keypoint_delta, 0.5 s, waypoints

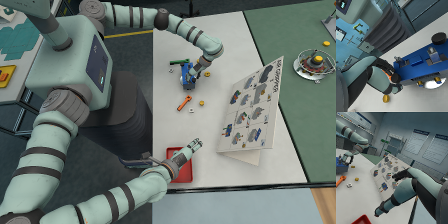R -5 628 172, 13 85 51, 87 -34 35, 81, tips 13 -10 103, 18 89 104, 3 90 105. L 54 763 587, 0 100 0, 88 0 47, 35, tips 12 -16 104, 18 -64 105, 3 -63 105. Base. Camera 1714, -10 88 46, 99 12 0

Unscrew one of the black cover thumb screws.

R500500500 L500500502504501501496501497t500500500i500499500 B500500500
